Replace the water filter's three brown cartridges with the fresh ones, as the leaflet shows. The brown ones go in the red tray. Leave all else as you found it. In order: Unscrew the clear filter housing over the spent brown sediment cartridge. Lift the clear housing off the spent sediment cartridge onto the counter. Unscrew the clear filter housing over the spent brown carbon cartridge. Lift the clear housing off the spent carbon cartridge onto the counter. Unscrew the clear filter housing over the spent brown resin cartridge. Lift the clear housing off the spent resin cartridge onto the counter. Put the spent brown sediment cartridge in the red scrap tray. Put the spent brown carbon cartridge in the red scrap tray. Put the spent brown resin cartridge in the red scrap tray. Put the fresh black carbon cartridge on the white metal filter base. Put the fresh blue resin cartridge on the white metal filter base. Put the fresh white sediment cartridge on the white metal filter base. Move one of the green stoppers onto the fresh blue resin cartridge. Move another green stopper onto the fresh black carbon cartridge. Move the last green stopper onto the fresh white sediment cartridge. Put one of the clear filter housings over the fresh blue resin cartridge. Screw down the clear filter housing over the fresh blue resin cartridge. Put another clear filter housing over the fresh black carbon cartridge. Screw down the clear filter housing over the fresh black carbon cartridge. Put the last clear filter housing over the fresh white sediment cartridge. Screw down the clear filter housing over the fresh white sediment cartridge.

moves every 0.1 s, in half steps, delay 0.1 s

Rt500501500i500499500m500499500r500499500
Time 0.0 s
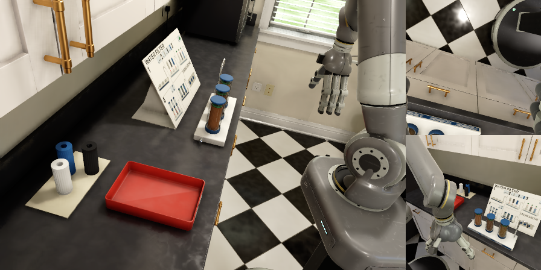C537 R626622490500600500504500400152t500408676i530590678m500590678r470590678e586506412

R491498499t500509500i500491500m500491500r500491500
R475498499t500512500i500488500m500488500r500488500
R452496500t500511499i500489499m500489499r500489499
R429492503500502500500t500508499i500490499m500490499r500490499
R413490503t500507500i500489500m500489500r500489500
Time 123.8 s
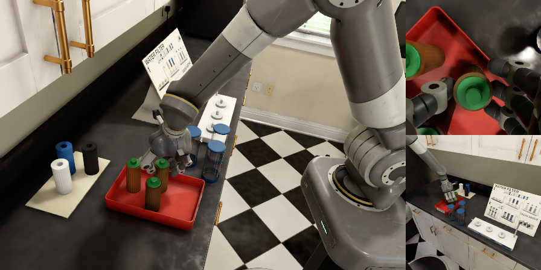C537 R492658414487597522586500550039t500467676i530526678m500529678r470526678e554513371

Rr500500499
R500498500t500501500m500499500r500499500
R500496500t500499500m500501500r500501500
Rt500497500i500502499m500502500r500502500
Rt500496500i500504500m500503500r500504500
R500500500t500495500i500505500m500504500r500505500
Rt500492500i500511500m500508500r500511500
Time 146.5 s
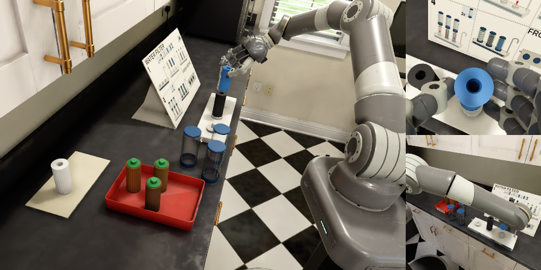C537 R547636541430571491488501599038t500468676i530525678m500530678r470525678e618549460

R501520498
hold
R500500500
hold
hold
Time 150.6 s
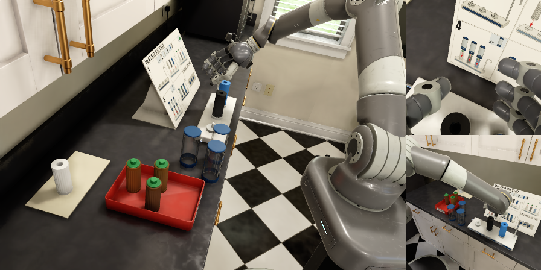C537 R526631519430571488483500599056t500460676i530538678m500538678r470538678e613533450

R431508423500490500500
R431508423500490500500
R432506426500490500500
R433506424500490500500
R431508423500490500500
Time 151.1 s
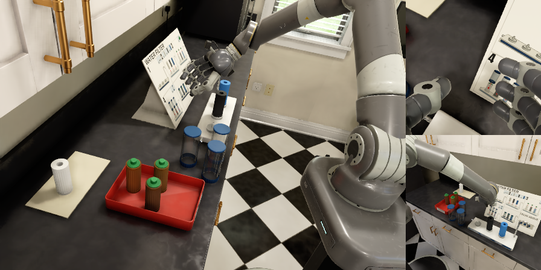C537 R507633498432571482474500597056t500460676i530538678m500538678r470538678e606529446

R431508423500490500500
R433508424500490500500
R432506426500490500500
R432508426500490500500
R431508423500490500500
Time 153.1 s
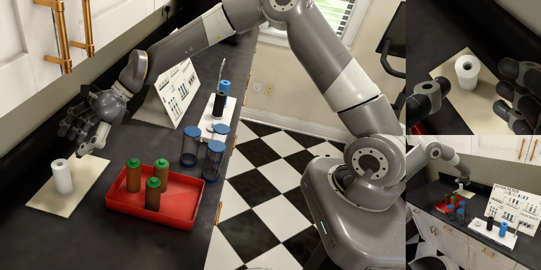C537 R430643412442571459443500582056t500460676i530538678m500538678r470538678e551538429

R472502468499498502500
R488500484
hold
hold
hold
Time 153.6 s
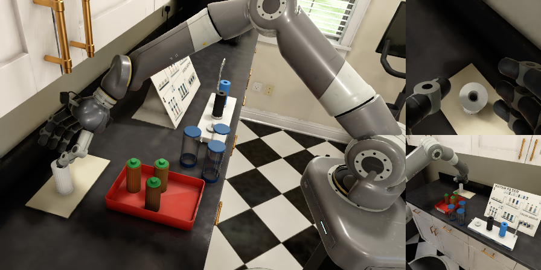C537 R423644404443570458441500581056t500460676i530538678m500538678r470538678e545541425

R501514503
R502530504501500498500
R501548503
R500556500
R500550500
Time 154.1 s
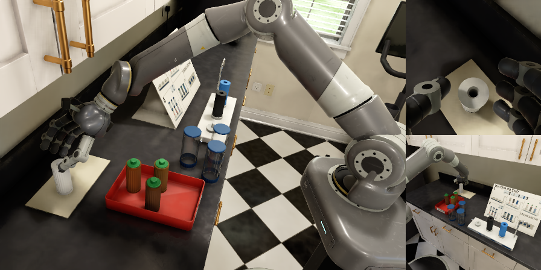C537 R423650404443571458441500581056t500460676i530538678m500538678r470538678e544545426

R499532502
R500514500
hold
hold
Rt500504500i500496500m500496500r500496500
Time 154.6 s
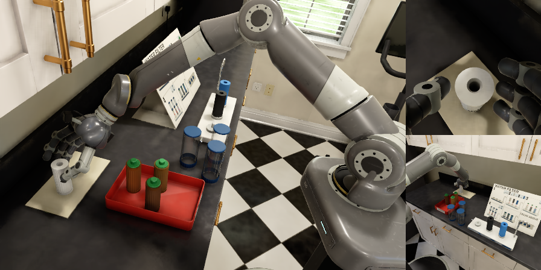C537 R423658405443571458441500581056t500460676i530538678m500538678r470538678e542550428

Rt500507500i500494500m500494500r500494500
Rt500504499i500498500m500498500r500498500
Rt500503500i500498500m500498500r500498500
Rt500505500i500495500m500495500r500495500
Ri500495500m500495500r500495500
Rt500505500m500495500r500495500
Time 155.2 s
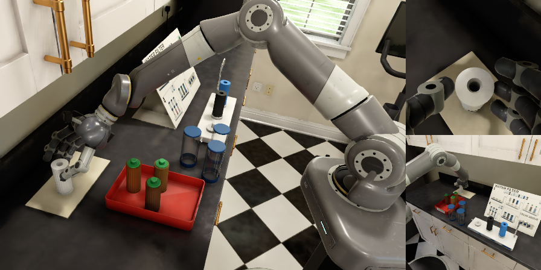C537 R423658405443571459441500581043t500466676i530532678m500532678r470532678e542550428

Rt500502500i500499500m500499500r500499500
Rt500507498i500498499m500496499r500498499
Rt500512496i500495498m500493498r500495498
Rt500513496i500494499m500492498
Rt500512496i500494499m500489497r500494499
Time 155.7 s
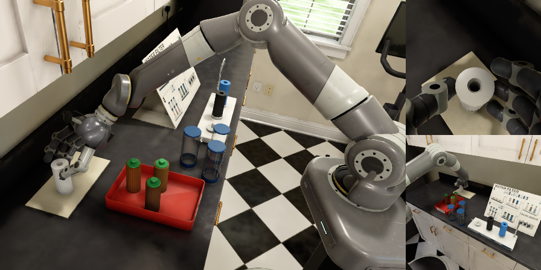C537 R423658405443571459441500581038t500470675i530528677m500532678r470528677e542550428

Rt500510497m500487497
Rt500509498
Rt500508498m500488497
R500498500t500506499i500501500m500490498r500498500
R500484500t500505499i500501501m500491499r500499500
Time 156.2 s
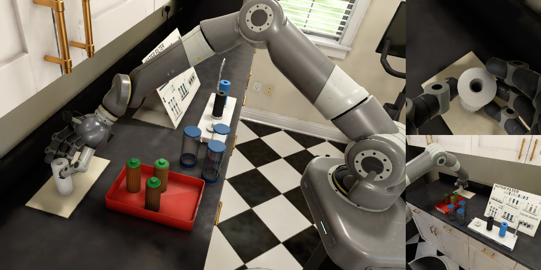C537 R423658405443571459441500581037t500472675i530523676m500533678r470525677e542550428

R503466502t500504499i500502501m500492499
R518450513500504500500t500503499i500502501r500499500
R535442527501506498500m500493498r500501500e544446504
R557450542502508497500t500501500i500502500
R574466556503510495500m500494498
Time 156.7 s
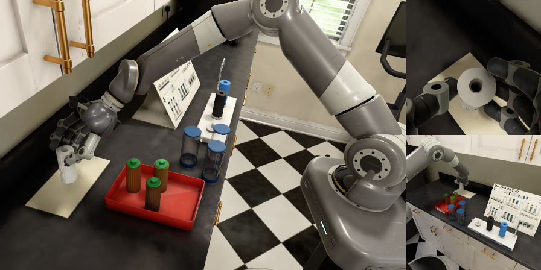C537 R429646409442572461444500583038t500471675i530525677m500532679r470525677e548542428

R581478560503512495500m500493498
R580484562504514493500t500503499m500493498
R580490562503514490500t500504499
R582492563503516490500t500505499i500499500r500499500
R582492563503516490500t500506499m500492499
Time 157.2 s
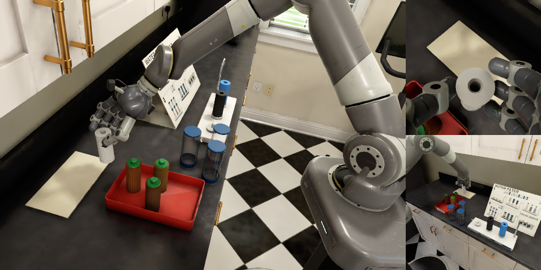C537 R451641426442576472456500590038t500470676i530526677m500532678r470526677e564527429

R581492563503516490500
R581494563502518492500m500492498
R581494563501518494500t500504499m500493498
R581492563500518496500t500502499r500501500
R581492563501518498500t500501500i500501501m500494499r500501501
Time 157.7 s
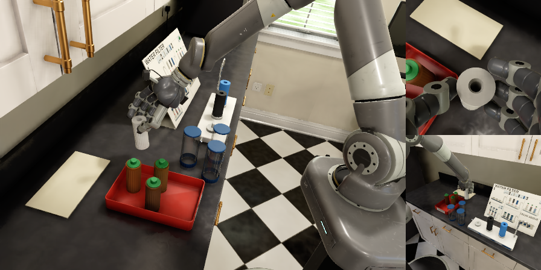C537 R474639444443580484472500596038t500471676i530525677m500532679r470525677e579517427

R582492561500518500500
R583492561499518502500
R582494563500518504500m500495499
R582494563499516506500i500501500r500501500
R583494561498516508500t500502499m500496499
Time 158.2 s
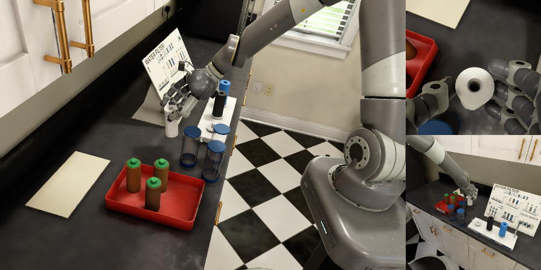C537 R499637464438579495492500600039t500469676i530527678m500531679r470526678e599512427

R583494561498516511500e577504514
R582494561499516509500e568504509
R583494564499514509500e541496496
R580494562499514509500t500504500i500499500m500495499r500499500e516492488
R578496561500512507500t500505499e504492489
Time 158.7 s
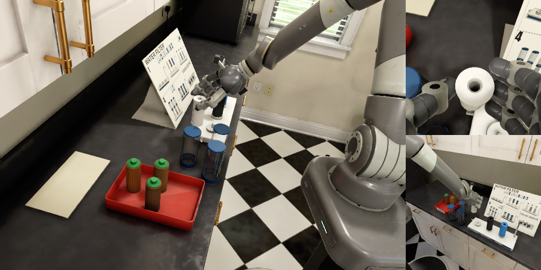C537 R520635480432573503505500600039t500469676i530527678m500531679r470527678e612512428

R574504556501510505500m500494499e498498499
R563512550501508503500t500504499m500495499e496504507
R539522532500506500500t500502500e490510513
R516528512i500501500m500495499r500501500e485510514
R503520502500502500500e490506510
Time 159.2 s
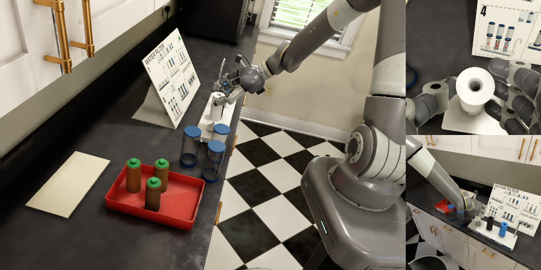C537 R536638492430571509513500599039t500470676i530526678m500532679r470526678e612513429

Rt500502499m500496499
hold
hold
R498504499t500501500
R498510499501500498500t500502500
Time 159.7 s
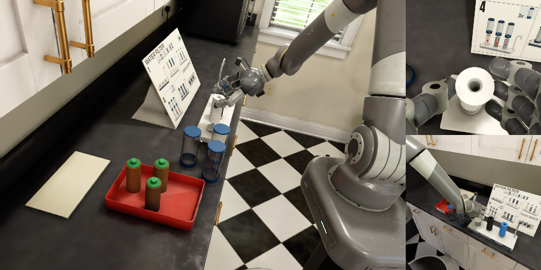C537 R536640492430571510513500599039t500469676i530527678m500531679r470527678e611514430

R498514499m500495499
R499516497t500503499
R501518498m500496499
R502518501
R500518500
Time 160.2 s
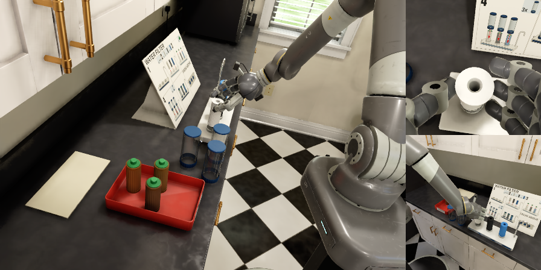C537 R536645492430571510513500599039t500469676i530527678m500531679r470527678e611515433

R500518500
R500516500
R500512500
hold
Ri500499500m500495499r500499500
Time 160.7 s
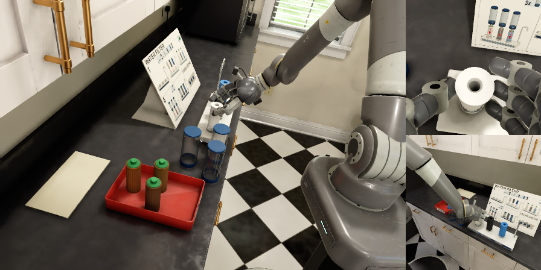C537 R536649492430571510513499599039t500469676i530527678m500531679r470527678e611518436

hold
Rt500503500
Rm500496499
Rt500501500m500499500
R500498500t500499500i500501500m500501500r500501500
Rt500497500i500503500m500502500r500503500
Rt500496500i500505500m500503500r500505500
Rt500495500i500506500m500504500r500506500
Rt500492499i500510500m500507499r500510500
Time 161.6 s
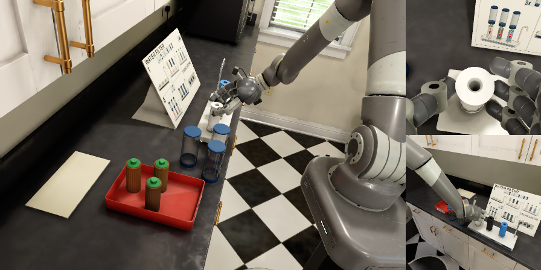C537 R536649492430571510513500599044t500467676i530530678m500534679r470530678e611518436

Ri500508500m500505499
hold
Rt500498500
R500498500
R500486500m500499500
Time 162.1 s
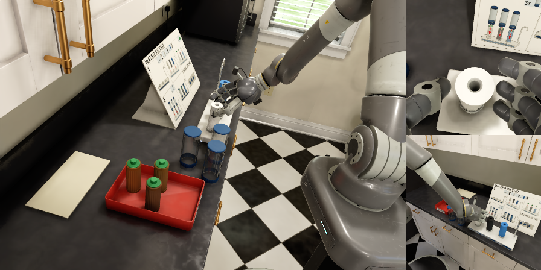C537 R536649492430571510513500599056t500460676i530538678m500539678r470538678e611518436

R501470498
R501448498499500497500
R498432496500500493500
R487430486498498480500
R482436476495498469500
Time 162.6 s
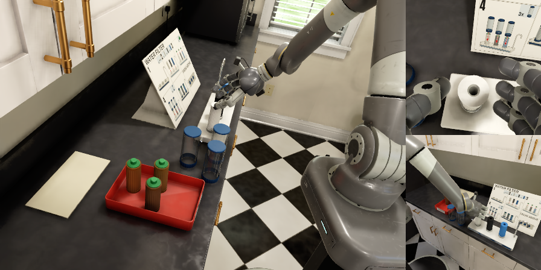C537 R536636491434574510514500599056t500459676i530539678m500538678r470539678e606509423

R475440467494500462500
R472448461495500460500
R470456460496500463500
R478468466495500472500
R484480475497500482500
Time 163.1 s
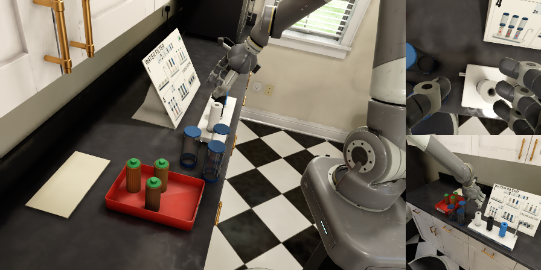C537 R530623482459591506514500599056t500459676i530539678m500538678r470539678e595502407

R491490488
hold
hold
hold
hold
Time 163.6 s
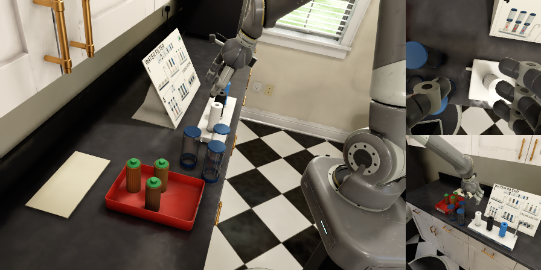C537 R528620479466594505514500599056t500459676i530539678m500538678r470539678e593501404

Rt500497501i500505501m500503501r500504501
Rt500485505i500520502m500515504r500520502
R500500500501500498500t500466505i500552498m500532504r500552498
Rt500455500i500571485m500544500r500572485
Rt500461496i500564478m500537497r500564478
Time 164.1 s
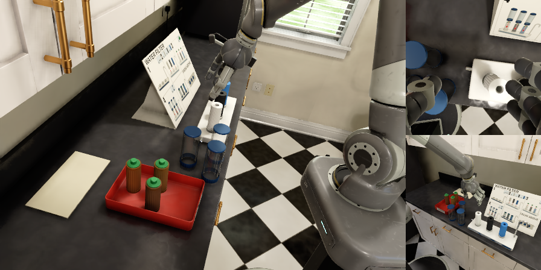C537 R528620479467594505514500599096t500440681i530571681m500559683r470571681e593501404

Rt500474494i500539479m500523495r500539479
Rt500489497i500517488m500510497r500517488
Rt500495498i500507494r500507494
hold
R496502491500502500500t500507499i500501499m500491500
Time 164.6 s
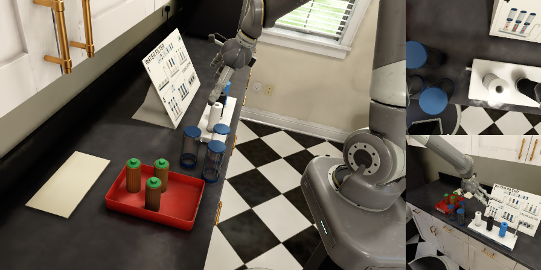C537 R528620479467594505514499599152t500409676i530624657m500590678r470623658e593501404

R490508478500504500500t500511500m500488500
R476516458499512497500t500511500m500489500r500503497
R462522437499522495500t500510499m500489499
R456526424499530495500t500508500m500489500
R456526420499534495500t500507500m500489500
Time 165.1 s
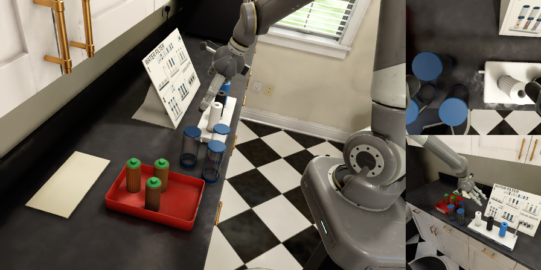C537 R522624468470595508526500597129t500422676i530625657m500574678r470621661e591500400

R459526423498536492500t500506500m500488500
R458526428498536492500t500506499m500488500
R457526429497538494500t500507499m500488500
R457526427495540493500t500508499m500488500
R457528422494542494500t500509500m500488500
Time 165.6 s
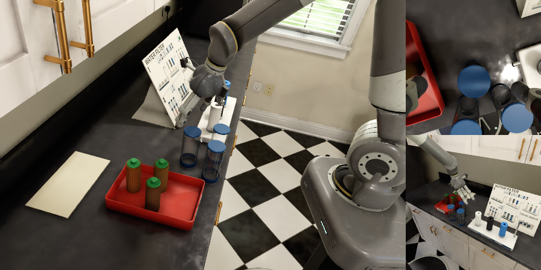C537 R510632447480597515559500581102t500431676i530625657m500557678r470620661e584500391

R454528420494542494500t500509500m500488495e454512480
R451530417492542493500t500509500m500488489e449516480
R450530414494540494500t500510500m500487483e447520476
R453530418495534497500t500510500m500489487e450520474
R461524431495524497500t500510499m500489492
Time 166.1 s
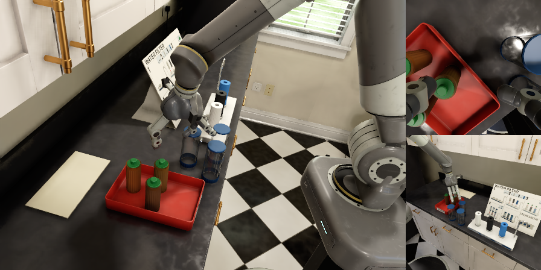C537 R497640424492599514585499552070t500443676i530625657m500536665r470620661e570504385

R474516453497514498500t500512492m500490497
R487510474497508501500t500512488m500494499
R494504490t500512484m500496500
Rt500512488
Rt500509492
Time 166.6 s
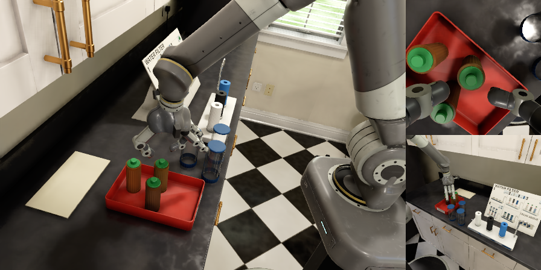C537 R492643415494599513590500543041t500462663i530625657m500526660r470620661e563507381

Rt500507497
Rt500506500
Rt500494504m500498499
Rt500503501m500499500r500505496
hold
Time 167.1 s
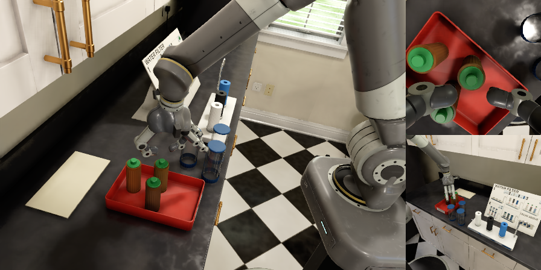C537 R492643415494599513590500543033t500468659i530625657m500525660r470620661e563507381

Rm500501500
hold
hold
R500510500
R498522499
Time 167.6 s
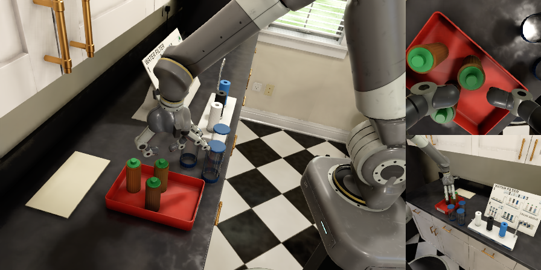C537 R492644415494599513590500543030t500472658i530625657m500525660r470625657e563507381

R498532499
R500538500
R500532500
R500522500
R500510500
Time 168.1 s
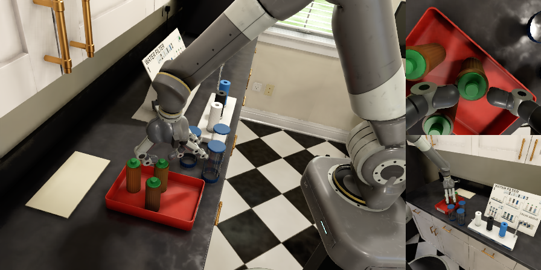C537 R492652415494599512590500543030t500472658i530625657m500525660r470625657e558510382

hold
hold
Rt500503500m500496500
Rt500511500m500488500
hold
Rt500503500m500499500
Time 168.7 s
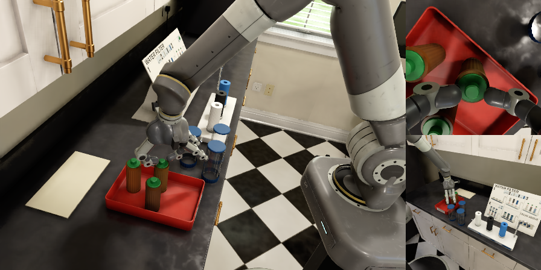C537 R492653415494599513590500543019t500477658i530625657m500519660r470625657e557511382

Rt500500498i500498502m500498498r500498502
R500502500t500500498i500494505m500496497r500495505
Rt500502498i500493506r500493506
Rt500503499i500492506m500495499r500492507
Ri500492506m500497500r500493505
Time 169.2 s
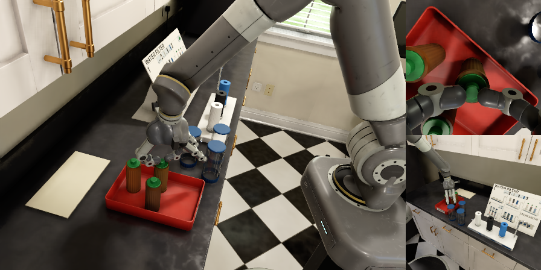C537 R492653415494599513590500543011t500480657i530619661m500515658r470620661e557511382

Ri500492506r500495504
Ri500493505m500496499
R500498500t500503499i500494504r500496503
R500488500i500495503r500498502
R501474503t500504499i500496502m500495498
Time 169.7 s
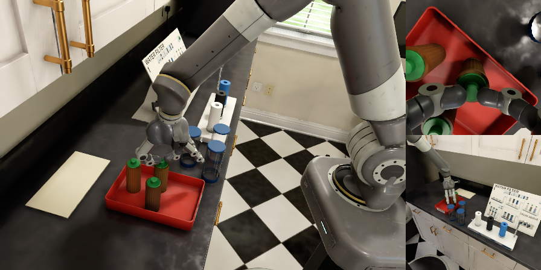C537 R492653415494599513590500543010t500480657i530609669m500514659r470613667e557511382

R505456515t500505498i500495503m500494497r500498501
R513444530i500494504m500493497r500497502
R524450558i500492504m500492496r500496503
R533464579r500494504
R538478591r500495503
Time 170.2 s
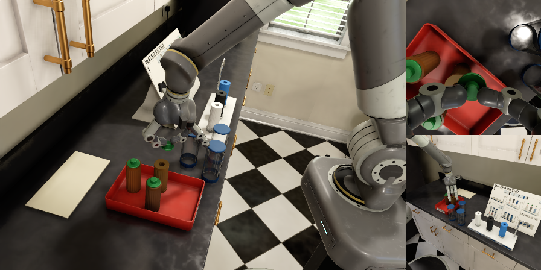C537 R497640427494599513590500543010t500481658i530599674m500514659r470609670e567506385

R539486594i500497502r500499501
R540492592i500497501r500499500e514500540
R540494592r500498501
R539494594i500498501r500498501
R539494594r500496502
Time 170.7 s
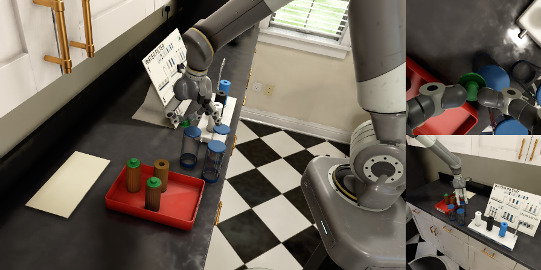C537 R508637453494599512590500543010t500481658i530595676m500514659r470604672e570506395

R540494592
R540494592
R541494593r500497501
R541496593502498501500
R540496592r500497501
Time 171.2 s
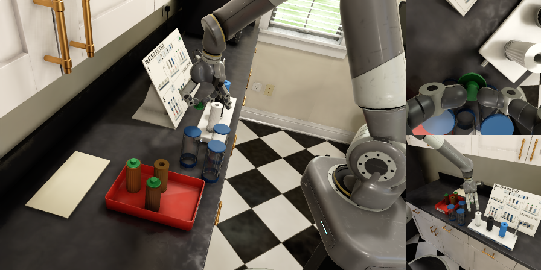C537 R518636476494599512590500543010t500481658i530595676m500514659r470600674e571508404

R539494594r500496502
R539494594e508522551
R540494592e509524553
R540494592e508526551
R540494592e507530552
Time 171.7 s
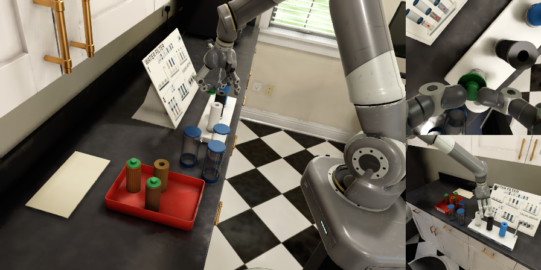C537 R529634503494599512590500544010t500481658i530595676m500514659r470596676e573514418

R540494592e509532553
R540494592e509536556
R540494592e509540556
R538496591e509544556
R536506583e510548554
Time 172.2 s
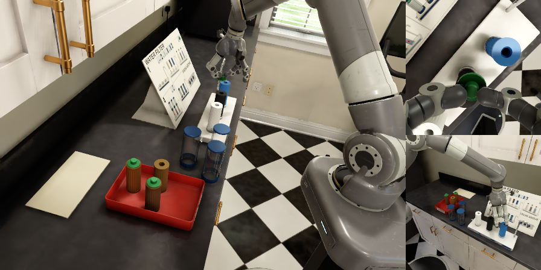C537 R540633529494599512590500544010t500481658i530595676m500514659r470595676e575524433

R531516571e509548549
R518524545e504534533
R506526517e500518516
R501516503e499506506
hold
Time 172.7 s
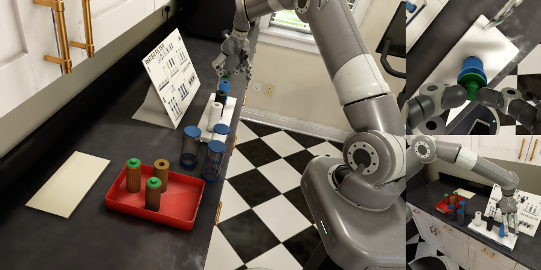C537 R545638542494599512590500544010t500481658i530595676m500514659r470595676e577535444

hold
hold
R502506497
R503512495
R505514496
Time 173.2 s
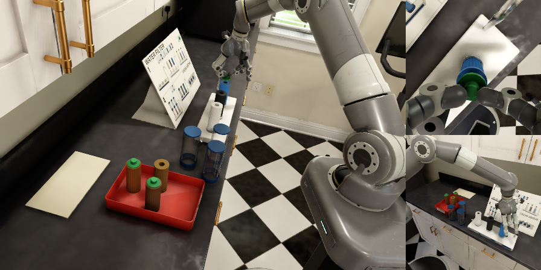C537 R546639541494599513590500544010t500481658i530595676m500514659r470595676e577535444

R501514498
R500514500
R500514500
R500512500
R501510498
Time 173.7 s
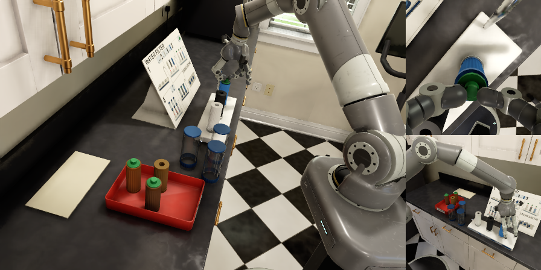C537 R546643541494599513590500544010t500481658i530595676m500514659r470595676e577536445

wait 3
R500502500t500503499m500496498
Rt500500501m500499500
Rt500498500m500502500
Rt500497500m500503500
Rt500495500m500505500
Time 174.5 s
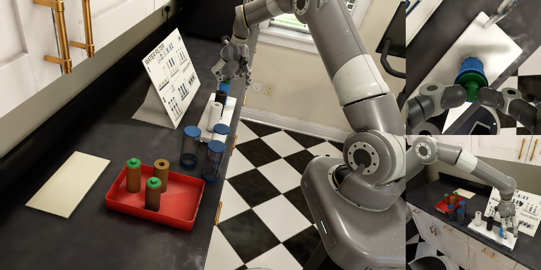C537 R546643541493599513590500544011t500480658i530595676m500515659r470595676e576536445

Rt500492500i500509496m500509500r500508496
R500498500t500494500i500517491r500517491
Ri500523486r500517490
Rt500499500i500519487m500503501r500515490
R501496498i500512491r500510492
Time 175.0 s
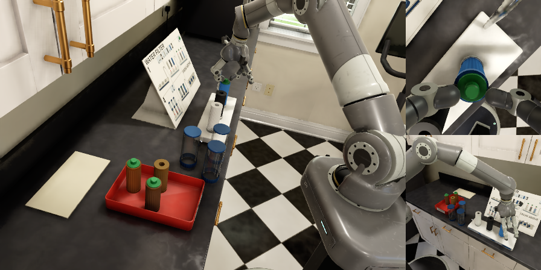C537 R546643541494599513590500544028t500473658i530613666m500524659r470611668e576536445

R501482498i500508493r500512491
R498468496
R489462482500498500500r500506495
R479464465i500502498
R464478438500496500500
